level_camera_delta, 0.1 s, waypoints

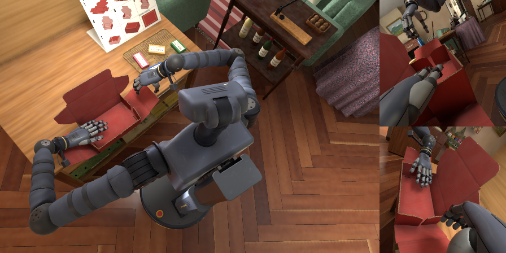R -48 975 567, -8 100 -3, -98 -9 -17, 67, tips 15 5 125, 21 87 125, 4 87 125, -13 88 121, -27 90 109. L -291 1125 354, 32 94 13, -66 32 -67, 30, tips 56 -103 74, 27 -143 97, 5 -153 102, -18 -145 97, -39 -123 84. Base. Camera 1917, 15 91 38, 99 -16 0

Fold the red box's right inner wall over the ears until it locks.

R516507523498489508499t500500500i500501500m500500500r500500500l500501500 L500509498500500500501t501501500i500500500r501501500l499500500 B500500500
